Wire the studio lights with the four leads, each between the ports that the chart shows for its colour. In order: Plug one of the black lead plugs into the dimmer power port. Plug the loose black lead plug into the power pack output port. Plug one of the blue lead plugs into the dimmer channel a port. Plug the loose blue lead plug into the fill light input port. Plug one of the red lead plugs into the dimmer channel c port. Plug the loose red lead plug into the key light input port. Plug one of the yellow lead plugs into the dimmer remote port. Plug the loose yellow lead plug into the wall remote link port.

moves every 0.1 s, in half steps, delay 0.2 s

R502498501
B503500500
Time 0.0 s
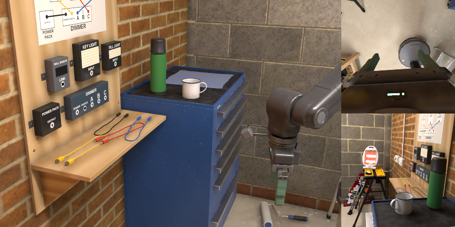C519 R569631467500600500515500599110e640519494

B510500500
B520500500
B530500500
R496502502 B539500500
B547500499
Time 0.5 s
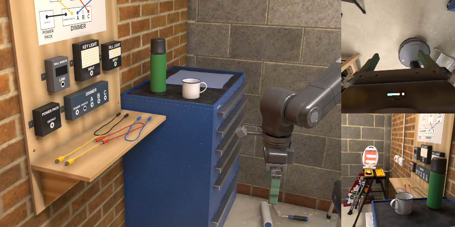C519 R561630468500600500515500599110e632519495

B554500499
B559500500
B563500500
B565500499
B566500499
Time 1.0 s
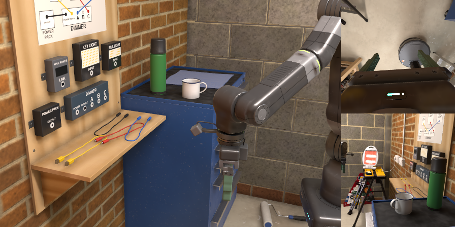C519 R531631473500600500515500599110e602519500

B566500500
B563500500
B559500499
B554500499
B548500500
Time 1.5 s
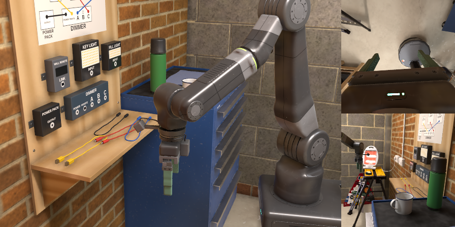C519 R492631479500600500515500599110e566519505

B540500500
B531500500
B522500500
B512500500
hold
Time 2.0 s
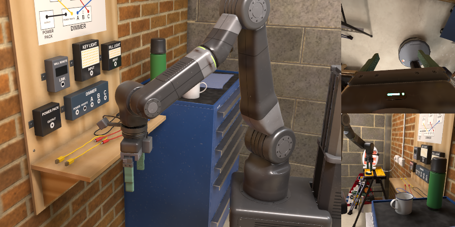C519 R475631482500600500515500599110e546519508

hold
hold
hold
R501498503501502503460
R500496507503504506460
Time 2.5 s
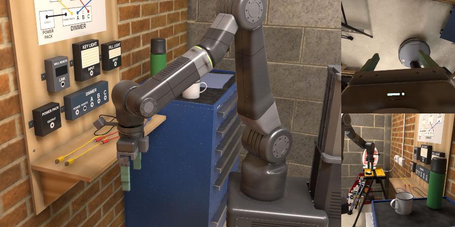C519 R474631482500600500515500599110e545519509

R498494522505508508460
R494490541506510510500
R494484566506512513500
R492480584506512513460
R491478597507512511476
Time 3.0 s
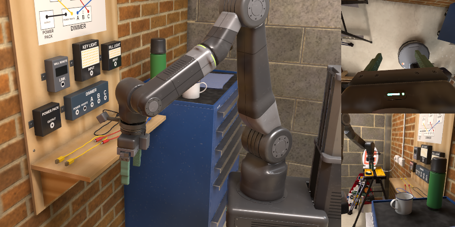C519 R473628491492600505523497597072e549517512

R489476601507510511500
R490476603507510511500
R490476603507510511500
R490476603507510511500
R490476603509510512500
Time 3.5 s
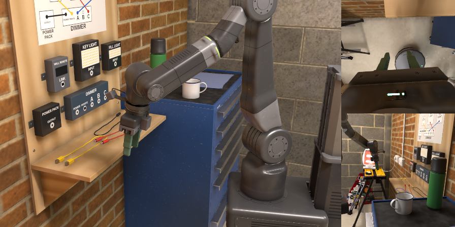C519 R470622518482598512533495594048e556515522

R489476605509512512500
R491474606508512510500
R491474606508510510500
R490476603507510511500
R490476603507510511500
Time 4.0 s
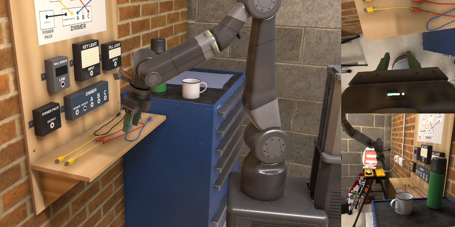C519 R467616547474594520544493590048e561514527

R489476605509510512500
R489474605509512512500
R489474605507512511500
R489476605507510511500
R489476605509510512500
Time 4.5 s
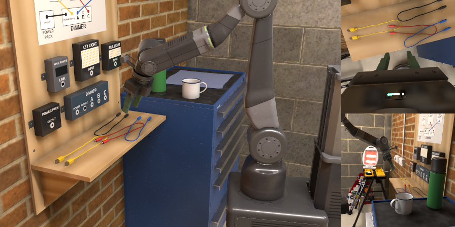C519 R464609576467590529553493584048e560514531

R492474604509512512500
R492474604507512511500
R489474605507510511500
R489474605508510510500
R490474603507510511500
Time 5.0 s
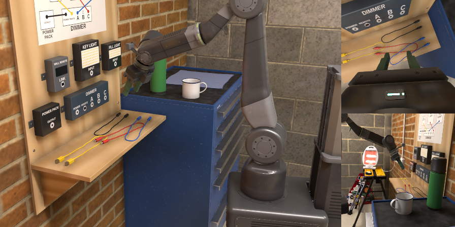C519 R460602608460583539563494577048e554515538

R491474602507512511500
R491474602507512511500
R489474601509510512500
R491476597509510512500
R492476588509512512500
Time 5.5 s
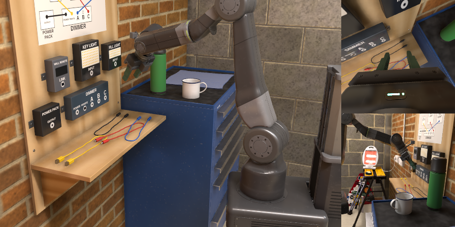C519 R457595637456576548571496570048e546519548

R494480569507512511500
R498484547507512511500
R500490523507510511500
R500496507505506508500
hold
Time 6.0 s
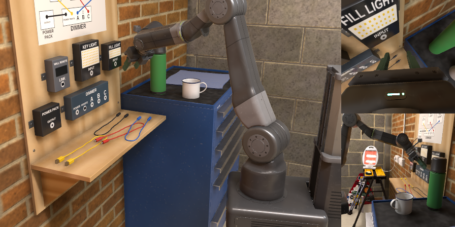C519 R456591651454569557578500563048e542521554

hold
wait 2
R502496497
R505496496
R505496496
hold
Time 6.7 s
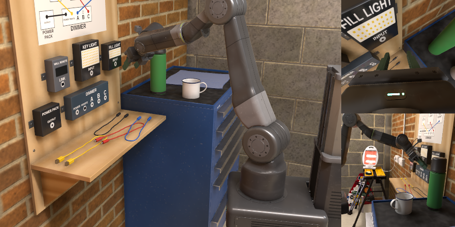C519 R456591651454568558578500562048e542521554

hold
hold
R501506498e500506500
R501518498e500518500
R501530498e500532500
R502538497e500540500
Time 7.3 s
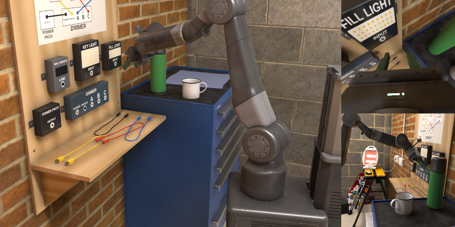C519 R456592651454568558578500562048e542523554

R502548497e499542502
R501546498e497542501
R501540498e500540500
R503536499e500540500
R502536497e500540500
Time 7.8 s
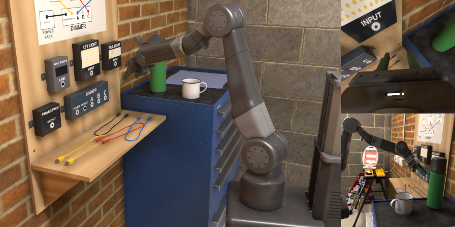C519 R456605651454568558578500562048e542534554

R502538497e500540500
R501538498e500540500
R503536499e500540500
R501536498e500540500
R502536497e500540500
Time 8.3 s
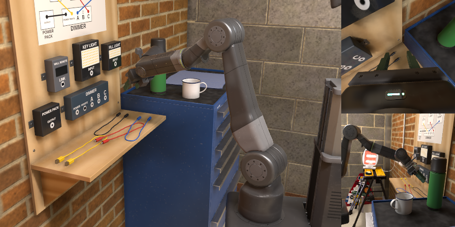C519 R456616651454568558578500562048e542546554

R502538497e500540500
R501538498e500540500
R501530498e501540498
R501518498e504532498
hold
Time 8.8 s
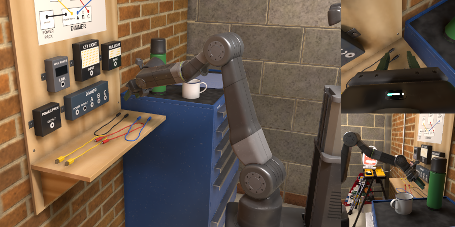C519 R456627651454568558578500562048e542557554

hold
hold
hold
hold
hold
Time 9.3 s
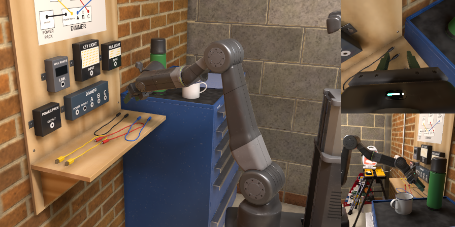C519 R456628651454568558578500562048e542559554

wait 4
R496504500
R487510502502502501500
R474520508
R463528511
R458532512
R457534510502502501500
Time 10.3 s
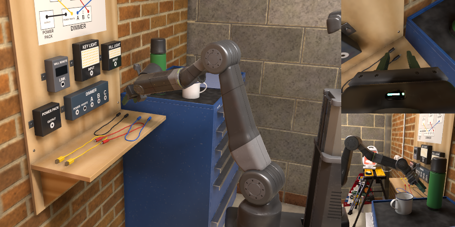C519 R452632653454567558579500561048e537561557

R463534511
R473534510
R483530509
R491526507
R497518505
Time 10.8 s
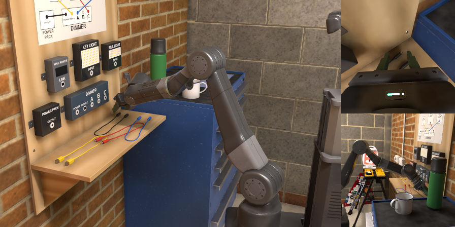C519 R442642656455567559579500561048e528568563

R501512503500502500500
R501506498
hold
hold
R501500498500500500460
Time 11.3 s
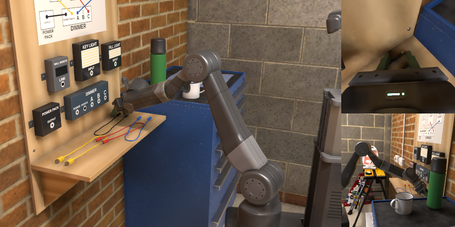C519 R440646657455567560580500560048e526569564

R501500498500500500460
R501500498500500500460
hold
hold
R501500498500500500467
hold
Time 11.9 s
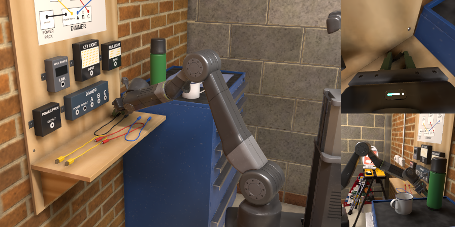C519 R440646657455566560580500560013e526569564

hold
hold
hold
R504494498500498500500
R505484496500496500500
R505468487500494500500
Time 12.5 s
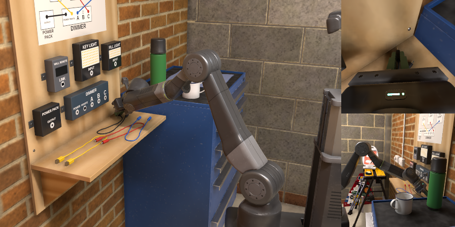C519 R441646657455566559579500561011e526569564

R506456474500490500500
R507442460500488500500
R508434447500486500500
R505432436498486499500
R504434430498486499500
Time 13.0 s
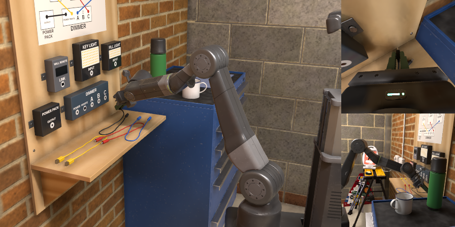C519 R442633649449566555573500568011e534563557

R501444424500486500500
R498456417500484500500
R492472412498484499500
R486484406498486499500
R483494404500486500500
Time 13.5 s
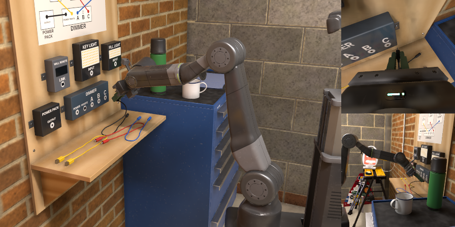C519 R441620628442567547563500578011e545556545

R481498403500484500500
R479498402500484500500
R475496404500486500500
R469496407498484499500
R464496411498484499500
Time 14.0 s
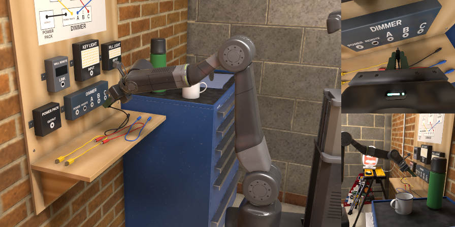C519 R435619601437567539552499586011e551553537

R460496426500486500500
R460496442499488502500
R466498464497490501500
R472500484500492500500
R479502497500494500500
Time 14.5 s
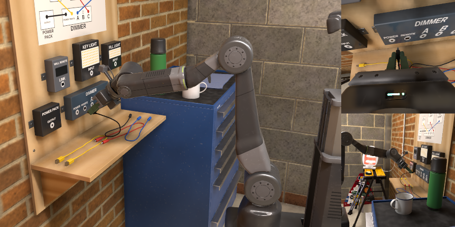C519 R425618582433568530541500591011e547554534

R485504503500496500500
R490502506
R494500503499498502500
hold
hold
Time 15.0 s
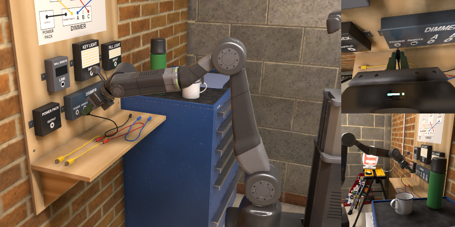C519 R420619583431567527537500593011e543555535

hold
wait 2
R499498502499500497500
R496498502499502495500
R494500503
R491498504499502497500
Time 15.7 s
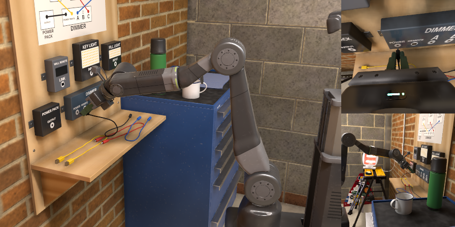C519 R420619583432569527537500593011e542556535

R490498506
R490498506
R487498506
R484500507
R483500509
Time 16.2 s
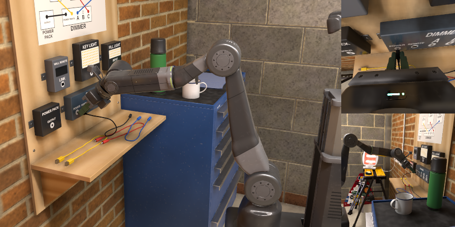C519 R417619584435571527539500592011e539557536

R482500508
R487500506
hold
hold
R495500504
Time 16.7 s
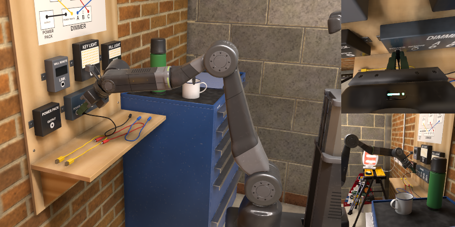C519 R416619584435571527538500592011e538557536

R502500501501500503513
R503500499501500503500
hold
hold
R503496499
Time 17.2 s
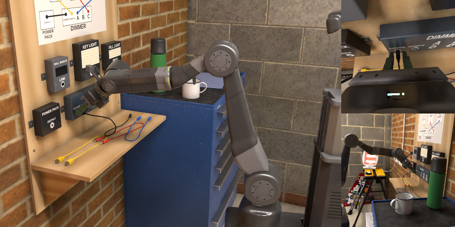C519 R416619584434570527538500592024e538557536

R508492498500504500500
R514488499500508500500
R522486506498514499500
R531486518498520499503
R539494537498526499500
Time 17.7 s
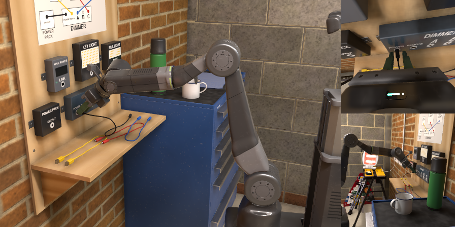C519 R419617585436571531544501590024e540556535

R542504555497532498500
R542510571495534497500
R543512581497534498500
R543510584498536496500
R544506582498536496500
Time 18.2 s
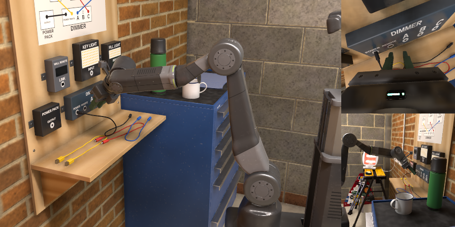C519 R430619601449573545568502573027e541556538

R544502582497536498500
R545500585497536498500
R546504583497536498500
R546508580497536498500
R543520577498534496500
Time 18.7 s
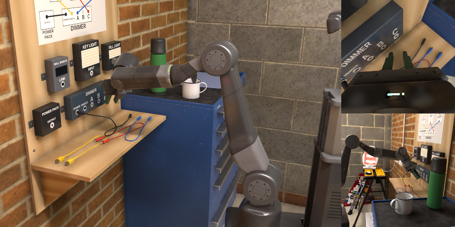C519 R442620625469576557589503545027e537559545

R541530573498534496500
R538538566497534498500
R535544558497534498500
R529544545499530497500
R521542531499524497500
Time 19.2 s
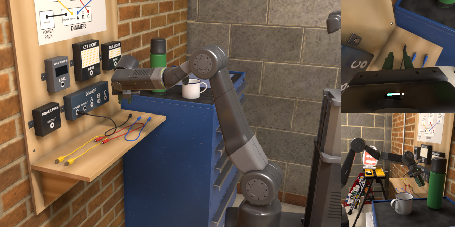C519 R452630645491579560599501513027e529565555

R514534515498520499500
R507528504498514499500
R504520498500508500500
R502512497500504500500
R501504498500502500500
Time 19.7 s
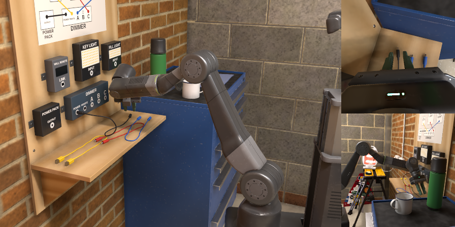C519 R455639650502580560600500497027e523569559

hold
hold
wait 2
R503502499
R503510502
R501520505
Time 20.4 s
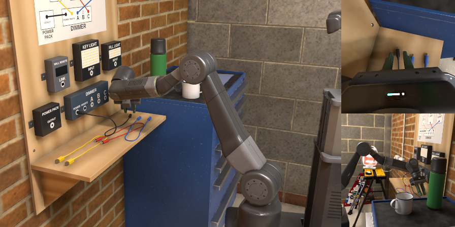C519 R455640650502580560600500496027e523569560

R500526507
R500522504
R501514503
R502506501500498500500
hold
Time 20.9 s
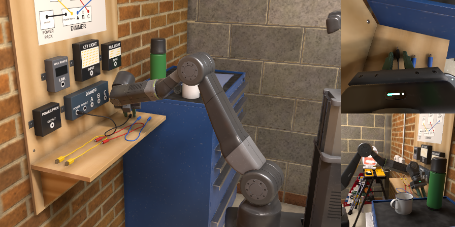C519 R455646652503580560600500496027e521571561

hold
R501498498500500500473
hold
hold
hold
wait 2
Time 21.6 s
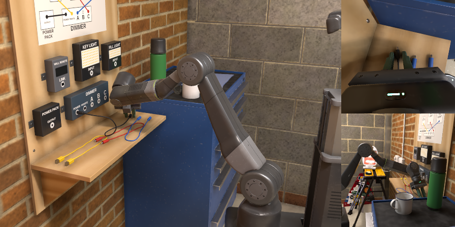C519 R455646652502580560600500497011e521571561

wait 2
R504492498500498500500
R503482495500492500500
R498466487498486499500
R495452476498482499500
R487436462498478499500
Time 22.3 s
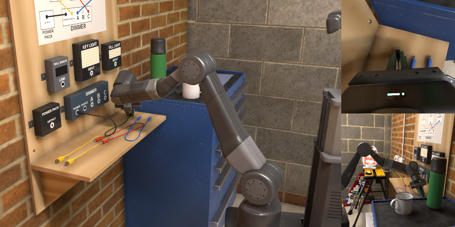C519 R455643651499580559600499503011e523569560

R483426450498476499500
R478422443500476500500
R476420439500476500500
R474420438498476499500
R475426436497476501500
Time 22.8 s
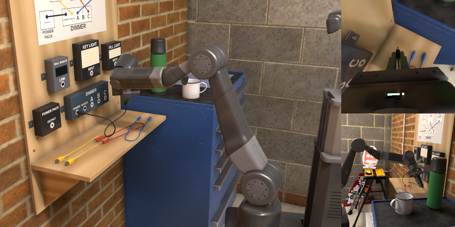C519 R450623637486581557597499525011e531562551

R473438431497476501500
R470450424498476499500
R466470415498476499500
R463486409498476499500
R462494403498476499500
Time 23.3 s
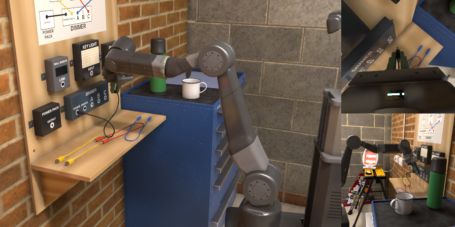C519 R441608617474582551588499547011e537559543

R463498401498476499500
R463498401498476499500
R462500403497476501500
R462502403497476501500
R463502401498476499500
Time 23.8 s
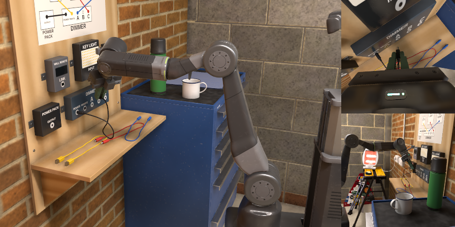C519 R430608590464583543575498566011e538557535

R464508404498476499500
R464516407497476501500
R466524408497476501500
R467528411498476499500
R468528421498478499500
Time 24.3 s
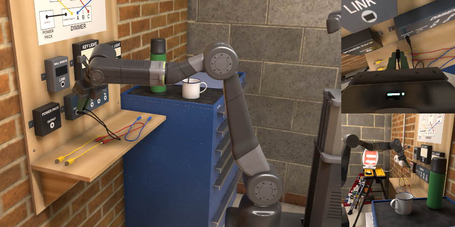C519 R420612563456584533558499581011e536558529

R469524435497480501500
R472518458497482501500
R475512479498484499500
R480508495500486500500
R484504504499490502500
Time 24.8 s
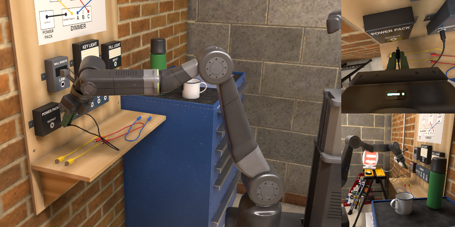C519 R411618548452585523542500591011e530560525

R490502506499494502500
R494500503500496500500
hold
hold
hold
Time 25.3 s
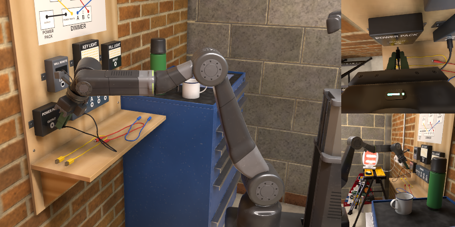C519 R407619549450584520536500593011e528561526

hold
hold
hold
R502498501
R502498504
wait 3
R500500500502500504500
R497500501504500509500
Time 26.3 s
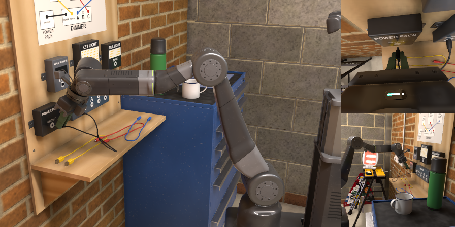C519 R407619549450584520537500593011e528561526

R495498504503500511500
R495498504502498508500
R492498505
R490498506502500501500
R487498506
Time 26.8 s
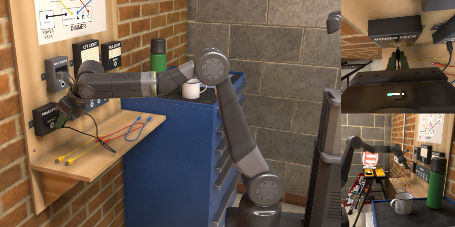C519 R406619550445580521536500593011e529561526

R486498508
R485500510501500503500
R483500509
R486500508
hold
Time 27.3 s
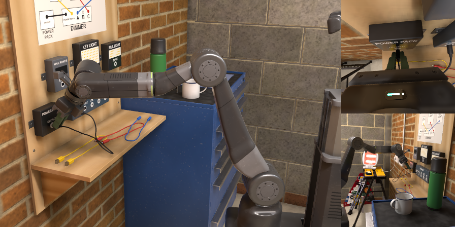C519 R403619551445581521536500593011e526562526

hold
hold
R495498504
R501498503501500503513
R502498501
hold
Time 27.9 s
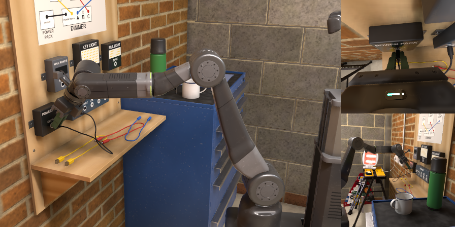C519 R403619551445581521536500593011e526562527

hold
hold
hold
R504498500
R507492500500504500500
